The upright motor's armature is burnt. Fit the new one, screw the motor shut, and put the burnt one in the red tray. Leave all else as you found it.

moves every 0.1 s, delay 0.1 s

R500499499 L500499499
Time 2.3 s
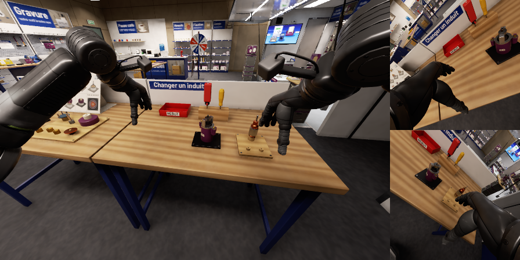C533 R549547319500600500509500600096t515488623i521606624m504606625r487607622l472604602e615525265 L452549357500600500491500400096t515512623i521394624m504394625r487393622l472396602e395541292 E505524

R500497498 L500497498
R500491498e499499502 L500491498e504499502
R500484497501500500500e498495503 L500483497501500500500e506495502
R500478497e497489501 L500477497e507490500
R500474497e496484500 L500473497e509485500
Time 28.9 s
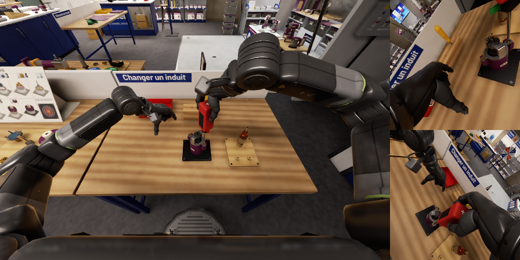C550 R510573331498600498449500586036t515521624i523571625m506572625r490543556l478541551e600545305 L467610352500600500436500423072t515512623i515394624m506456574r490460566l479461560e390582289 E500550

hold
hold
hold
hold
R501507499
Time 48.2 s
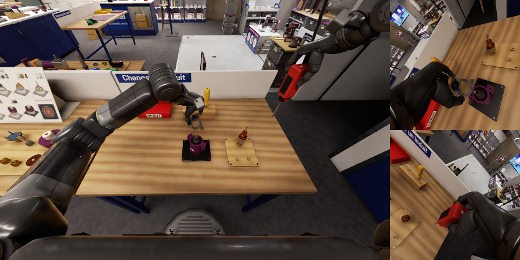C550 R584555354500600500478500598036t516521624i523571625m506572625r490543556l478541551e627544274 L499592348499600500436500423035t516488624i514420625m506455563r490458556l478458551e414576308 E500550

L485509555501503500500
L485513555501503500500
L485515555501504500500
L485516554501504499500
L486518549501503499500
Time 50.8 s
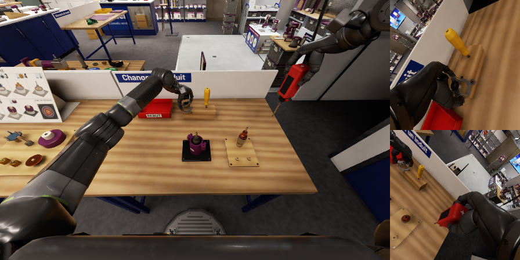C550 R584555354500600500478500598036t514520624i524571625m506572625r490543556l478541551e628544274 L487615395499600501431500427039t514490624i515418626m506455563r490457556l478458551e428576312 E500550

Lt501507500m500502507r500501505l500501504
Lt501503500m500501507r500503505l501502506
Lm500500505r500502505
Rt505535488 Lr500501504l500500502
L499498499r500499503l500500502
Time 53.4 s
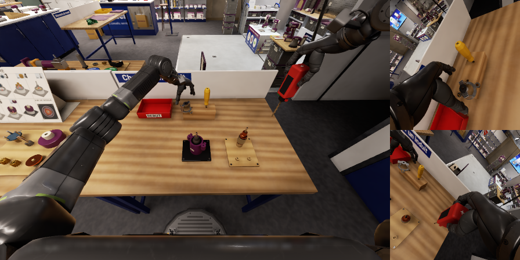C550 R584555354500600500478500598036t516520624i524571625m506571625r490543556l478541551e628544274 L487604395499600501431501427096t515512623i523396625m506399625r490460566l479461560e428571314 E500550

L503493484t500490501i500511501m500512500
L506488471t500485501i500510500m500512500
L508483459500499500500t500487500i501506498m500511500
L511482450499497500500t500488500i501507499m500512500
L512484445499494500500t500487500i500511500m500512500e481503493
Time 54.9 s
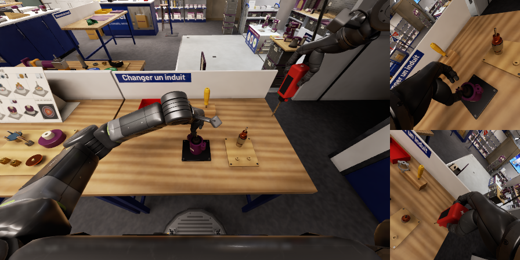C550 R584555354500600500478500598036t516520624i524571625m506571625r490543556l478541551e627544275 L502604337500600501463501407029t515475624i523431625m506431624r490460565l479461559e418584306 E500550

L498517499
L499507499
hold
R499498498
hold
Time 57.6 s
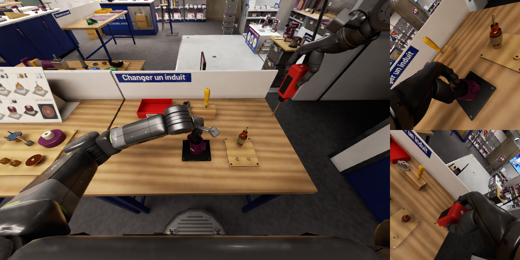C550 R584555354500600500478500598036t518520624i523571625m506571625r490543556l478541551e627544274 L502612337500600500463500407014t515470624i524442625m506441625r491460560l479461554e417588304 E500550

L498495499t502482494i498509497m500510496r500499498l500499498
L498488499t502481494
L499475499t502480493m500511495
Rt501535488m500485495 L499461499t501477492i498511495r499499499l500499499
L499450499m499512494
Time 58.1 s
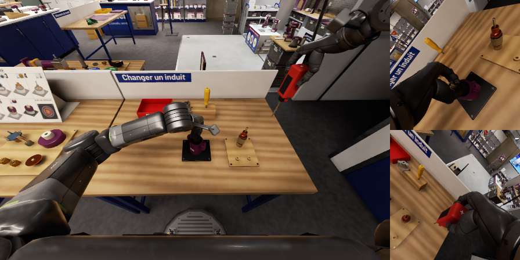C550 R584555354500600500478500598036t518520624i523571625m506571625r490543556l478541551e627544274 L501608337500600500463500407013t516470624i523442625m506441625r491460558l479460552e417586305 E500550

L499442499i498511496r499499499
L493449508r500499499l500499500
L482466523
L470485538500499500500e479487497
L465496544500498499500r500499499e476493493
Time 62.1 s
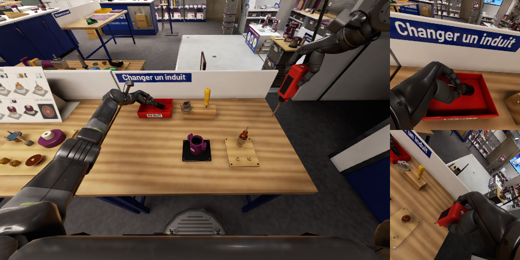C550 R584555354501600500478500598036t516520624i524571625m506571625r490543556l478541551e628544274 L434624410567572518527500404013t513470624i524444624m507441625r490457556l478458551e409589299 E500550

Lt501500500i499499500m499500500
Lt501501500i499498500m499499500
Lt501501499i500497500m499499499
Lt500502499i500497500m499499499
Lt500506500i500490500m500492500r500502503l500500502
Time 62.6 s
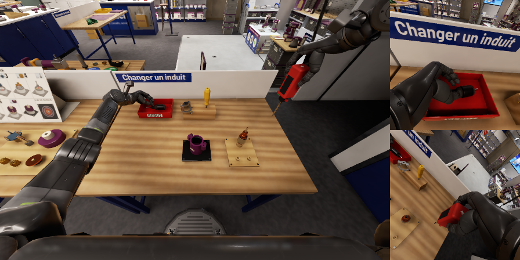C550 R584555354501600500478500598036t516520624i524571625m506571625r490543556l478541551e628544274 L434624410567572519527500404016t514472624i523442625m505439626r490457556l478458551e410589299 E500550

Lt501510500i500486500m501487500r500502506l501502505
Lt501507501i500488501r500501505l500501503
Lr500500503l501502505
Li500497500r500500502
Lr500500502
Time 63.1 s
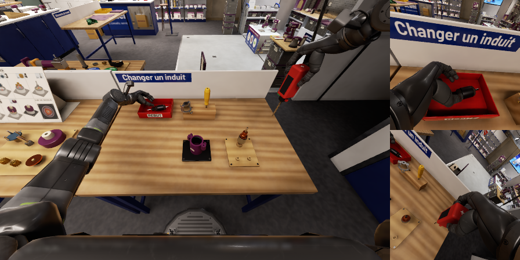C550 R584555354500600500478500598036t516520624i524571625m506571625r490543556l478541551e628544274 L434624410567572518527500404039t514481624i523427626m506426625r490459561l478460556e410589299 E500550

Lr500500502l500500502
Lr500500502
Lr500500502
Lr500500502
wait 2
L497489498
L495479497
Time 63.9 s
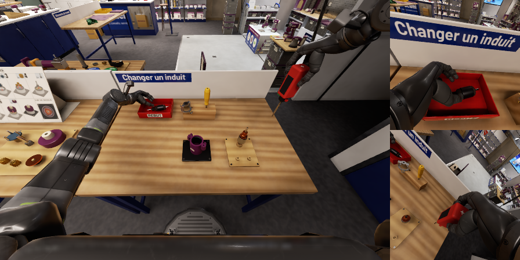C550 R584555354500600500478500598036t516520624i524571625m506571625r490543556l478541551e628544274 L434624410567572518527500404040t515481625i523426625m506426625r490459566l479461559e409589299 E500550

L498472495500503504500
L505472493500507509500
L511474492501510514500
L515479492501511516500
L517481493500511516500
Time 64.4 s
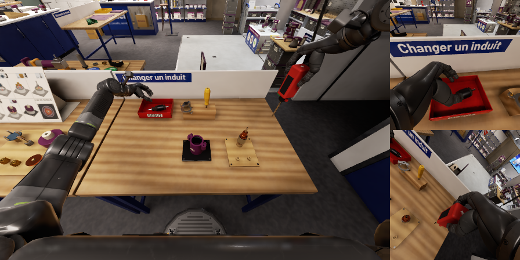C550 R584555354501600500478500598036t516520624i524571625m506571625r490543556l478541551e628544274 L435613408560579514519503402040t515481625i523426625m506426625r490459566l479461559e406585300 E500550

L518481493500511516500
L518481492500511516500
L518482491500511516500
L518482492500511516500
L518482492500512516500
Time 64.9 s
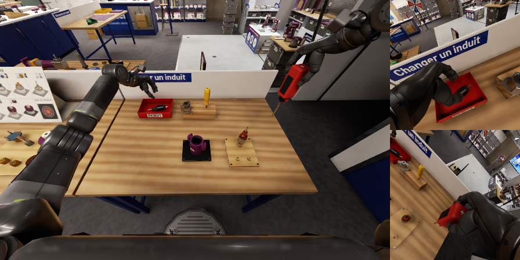C550 R584555354500600500478500598036t516520624i524571625m506571625r490543556l478541551e628544274 L444604404534594504496506400040t515481625i523426625m506426625r490459566l479461559e407579303 E500550

L519482492500512516500e507482509
L520483490500512516500
L527483486501512515500
L536485481501513513500t500496500i500502500m500503500
L544490476500512509500t501496499i500501500m500502499
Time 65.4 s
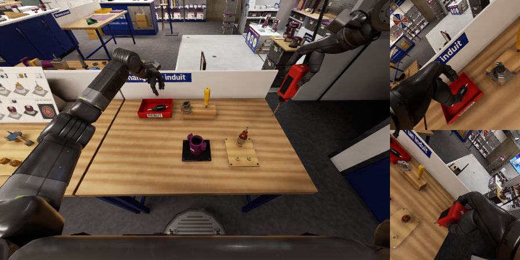C550 R584555354501600500478500598036t516520624i524571625m506571625r490543556l478541551e628544274 L455596399508600500475502403040t515481625i523426625m506426625r490459566l479461559e410571308 E500550

L547494473500511506500t501488498i500504500m500505499r500500498l500500499
L549497472500509503500t500499500i500499500m501500500r500501500l500501500
L549499471500509501500t500494499i500503500m500503500r500500499l500500499
L548500471500508499500t500505501i500501500m500499501r500500501l500500501
L548500471500508499500e516503505
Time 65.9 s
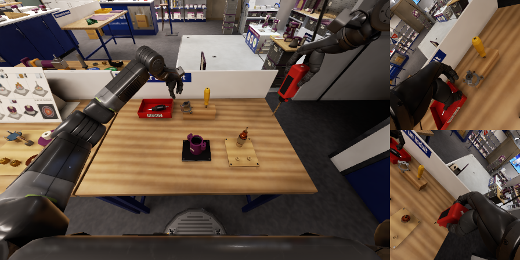C550 R584555354500600500478500598036t516520624i524571625m506571625r490543556l478541551e628544274 L479594386499600500458500409029t515473624i523428625m506430625r490460565l478461559e416572310 E500550

L549499471499508500500
L549499472499508500500
L549499472500508499500
L549500472500508499500
L549500471500508500500
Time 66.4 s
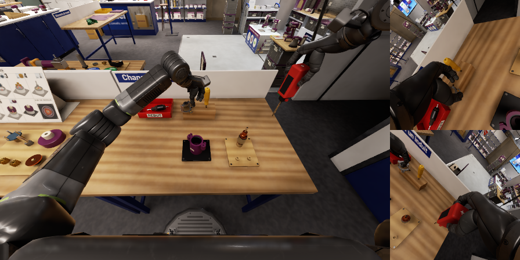C550 R584555354500600500478500598036t516520624i524571625m506571625r490543556l478541551e627544274 L504594372500600500446500416034t515478624i523429625m506429626r490460566l478461560e426573313 E500550

L548499471500508500500
L548499471500508500500
L548499471500508499500
L549499471500508499500e535497501
L548499472500508500500e532488502
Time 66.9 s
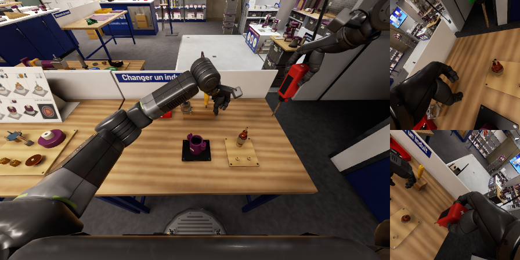C550 R584555354500600500478500598036t516520624i524571625m506571625r490543556l478541551e627544274 L529594358500600500434500425034t515478624i523429625m506429626r490460566l478461560e442574314 E500550

L549499472500508500500e530477504
L547502472500507500500e528471504
L542509474500507499500e525474502
Rt502535488i499484496m499484495 L533519479500506499500e521482500
L519530488e511492499
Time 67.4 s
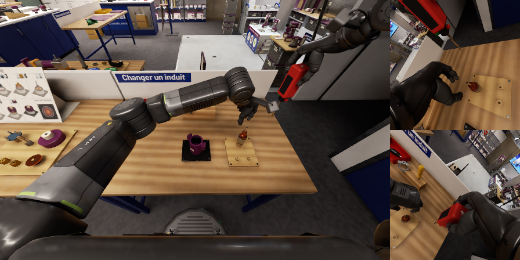C550 R583555354500600500478500598036t516520624i524571625m506571625r490543556l478541551e627544274 L553597345500600500425500434034t515478624i523429625m506429626r490460566l478461560e456564316 E500550

L506535495e504502499
L499530499e499509498
L498521499e501511498
L498510499
hold
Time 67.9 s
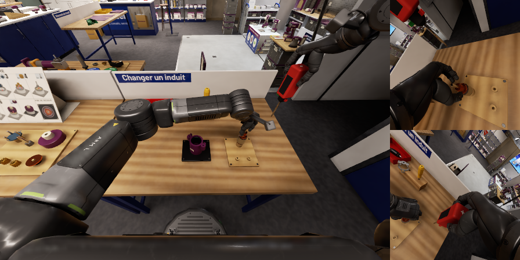C550 R583555354501600500478500598036t515520624i524571625m506572625r490543556l478541551e627544274 L556612343500600500424500435034t515478624i523429625m506429626r490460566l478461560e459565315 E500550

L499499499
hold
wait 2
L499499500t500497500i500502500m500503500
Lt500494500i500504500m500505500
Lm500506500
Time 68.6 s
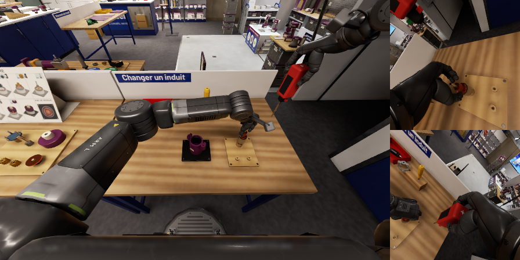C550 R583555354500600500478500598036t515520624i524571625m506572625r490543556l478541551e627544274 L556612344500600500424500435033t515477625i523430625m506429626r490460566l478461560e459565315 E500550

Lt500495500i500504500m500506500
Lt500495500i501504500m500506500
Li501504500m500506500
Lt499496500i500504500m500506500
Lt499500499i500504500m500501499
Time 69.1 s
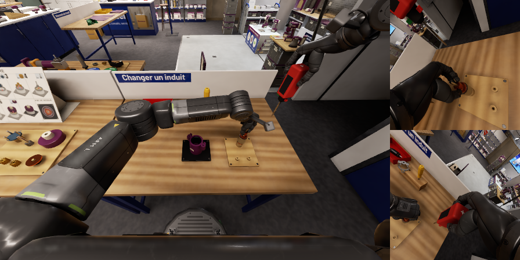C550 R583555354500600500478500598036t515520624i524571625m506572625r490543556l478541551e627544274 L556612344500600500424500435018t516470625i524435625m506438626r490460566l478461560e459565315 E500550

Lt500500499i500505500
Lt500492498i499501499m500504498
Lt502482495i499504498m499509497r500500498l501500498
Lt502479494i498506498m499510497r500500497
Lt502482494l501500497
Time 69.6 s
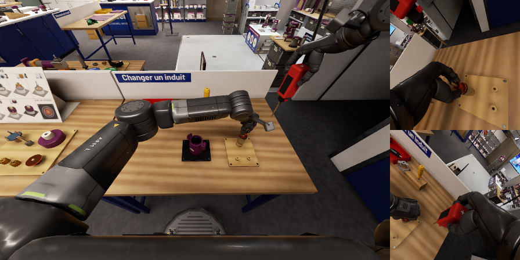C550 R583555354500600500478500598036t515520624i524571625m506572625r490543556l478541551e627544274 L556612344500600500424500435015t515469624i524438625m506440625r490460565l479461559e459565315 E500550

Rt504535488i497483495m500483493 Lt501483495i498509497m500509496r500500497
Lr500500497l501500497
Li499510497m500510496r500500497
Lt501482494r500500497l500500498
Lt501481494r500500497l500500498
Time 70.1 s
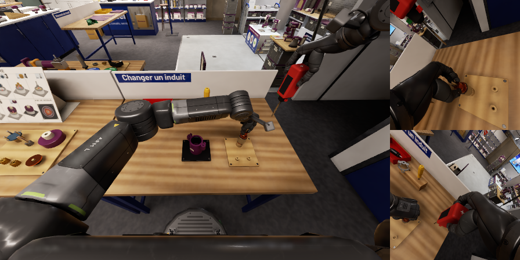C550 R583555354500600500478500598036t516520624i523571625m507571625r490543556l478541551e627544274 L556612344500600500424500435013t515468624i524438625m506441625r491460561l480461555e459565315 E500550

L499494499m500510495l500500498
L499487499t501480493r499499498l500499498
L497474498t501479492i498511496m500511494e499482503
L494461497t502477491i498512496m499512494l500499499e496467505
L487451497r500499499l500499499e491455506
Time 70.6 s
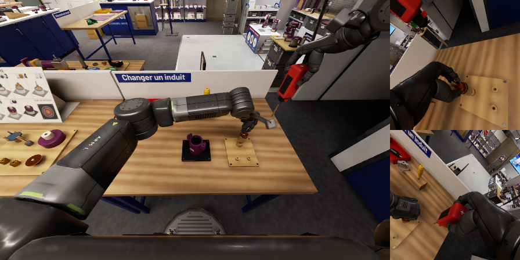C550 R583555354500600500478500598036t516520624i523571625m507571625r490543556l478541551e627544274 L556608343500600499424500435013t515468624i524438625m506441626r490459557l479460552e458563316 E500550

L480446497t502477491e482454504
Re501497497 L468454496500499500500r500498499l500499499e473466503
L455466494500498500500e460479502
Re500503500 L444484492e450492501
L441490492500498500500i497513495e447498498
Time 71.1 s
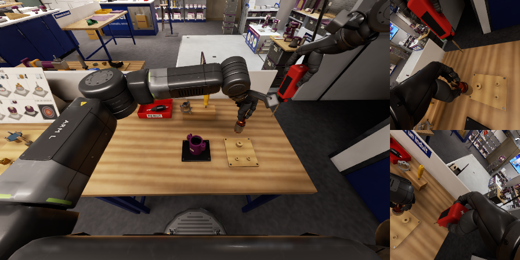C550 R583555354501600500478500598036t516520624i523571625m507571625r490543556l478541551e627543274 L544587342500600500425500434012t516467624i525438626m505442625r490457556l478458551e445545318 E500550

L441497492500497500500e448509494
L440499491500497500500e446510490
L442498491499497500500e446506486
L443499492499497501500e449504483
L453502493e460505484
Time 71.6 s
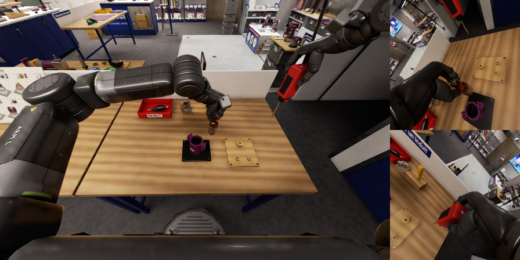C550 R584555354500600500478500598036t516520624i523571625m507571625r490543556l478541551e628544274 L515586338501600500428501431011t516466624i525437625m505443625r490457556l478458551e418547314 E500550

L471509496500499500500e476507489
L487510498500499500500e490507495
L496505499t501479492i496514495m501510495e496502498
Re500499500
hold
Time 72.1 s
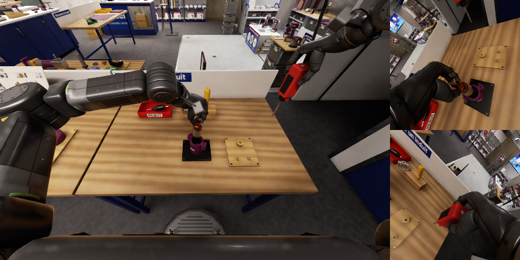C550 R584555354500600500478500598036t516520624i523571625m507571625r490543556l478541551e628544274 L502589337500600500430500429011t516466624i525437625m505443625r490457556l478458551e406550309 E500550

hold
hold
hold
hold
L498498499
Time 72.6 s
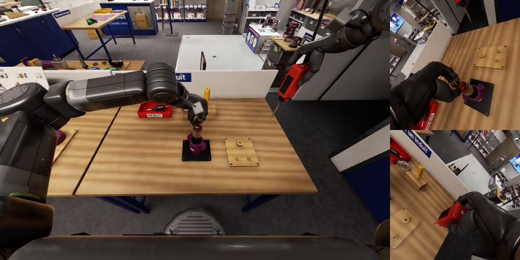C550 R584555354500600500478500598036t516520624i523571625m507571625r490543556l478541551e628544274 L502589337500600500430500429012t516467624i524437625m506443625r490457556l478458551e406550309 E500550

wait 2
Lt499479492
hold
L499499499
L498506498501500500500
L497514498502500499500
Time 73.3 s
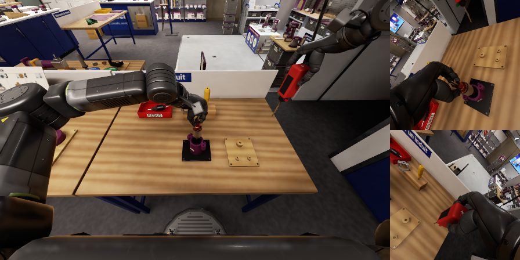C550 R584555354500600500478500598036t516520624i523571625m507571625r490543556l478541551e628544274 L501589337500600500430500429012t516467624i524437625m506443625r490457556l478458551e406550309 E500550

L497523498502500499500
Rt502535488i499484496m499484494 L497530499e499515498
L498532499
L499530499
L499524498
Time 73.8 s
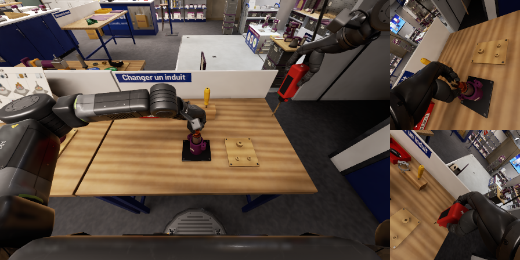C550 R584555354500600500478500598036t516520624i524571625m506571625r490543556l478541551e628544274 L501600337501600502430502429012t516467624i524437625m506443625r490457556l478458551e404557308 E500550

L499518498
L499511498
L499509498i498515495m500508496
L499504499
L499502499t502485495i498512496m500506497
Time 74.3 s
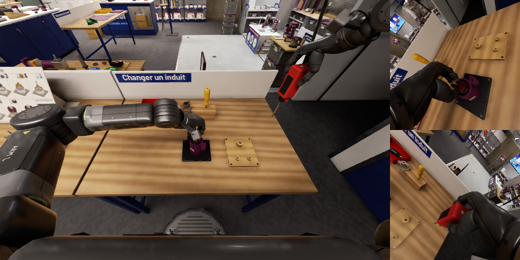C550 R584555354500600500478500598036t516520624i524571625m506571625r490543556l478541551e628544274 L501612337501600502430502429010t513466624i524437625m506444624r490457556l478458551e404563307 E500550

Lt501495499i499504499m500502499
Lt500501500i499499500m500499500
Lt500501500i499498500m500498500
Lt501501500i499498500m500497500
Lt501502500i500498500m500497500
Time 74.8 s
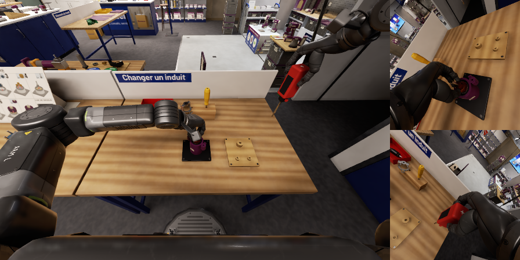C550 R584555354500600500478500598036t516520624i524571625m506571625r490543556l478541551e628544274 L501612337501600502430502429013t513468624i524436626m506444624r490457556l478458551e404563307 E500550

Lt501506500i500495500m500492501r500501501l500501501
Lt501512500i500490500m500486501r500503503
Lt501511500i500490500m500485501r500502506l501502505
Li500495500l501501504
Lt501503500r500500503
